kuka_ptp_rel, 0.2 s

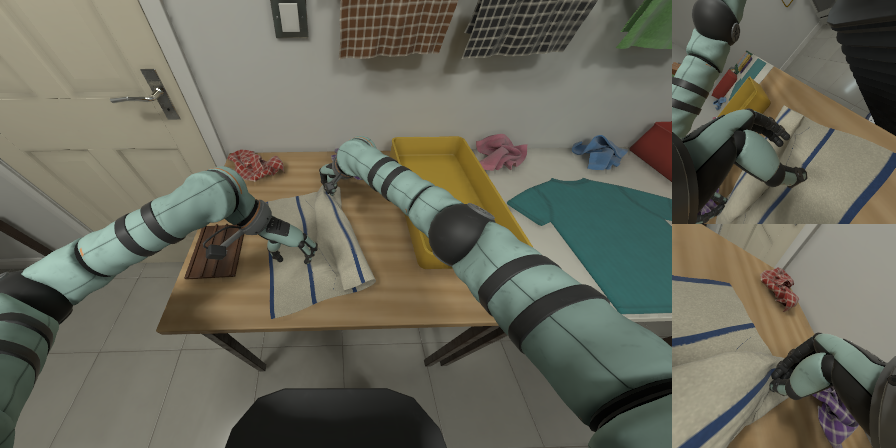R joints 79 9 -49 32 74 -55 12, 678 19 40, 1 0 -100, 82 58 1, 0, tips 10 29 105, 17 38 102, 3 45 103. L joints 51 50 -42 115 109 -84 -4, 411 89 99, 0 -1 -100, -1 100 -1, 44, tips 12 -11 104, 18 -67 106, 3 -67 105. Torso joints 226. Base. Head 0 43. Camera 144 -1 544, 63 0 -78, 0 -100 0

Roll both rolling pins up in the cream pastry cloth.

R: PTP_REL {A1 0.14, A2 0.46, A3 -0.24, A4 1.98, A5 -0.55, A6 -1.22, A7 2.26}
R: GRIP(13.1)
R: SET_thumb({thumb_x 1.3, thumb_y 0.8, thumb_z -0.3})
R: SET_index({index_x 0.3, index_y 3.8, index_z 0.2})
R: SET_middle({middle_x 0.0, middle_y 1.3, middle_z 0.8})
L: PTP_REL {A1 -0.01, A2 0.05, A3 0.00, A4 0.16, A5 -0.06, A6 0.02, A7 0.12}
L: GRIP(43.9)
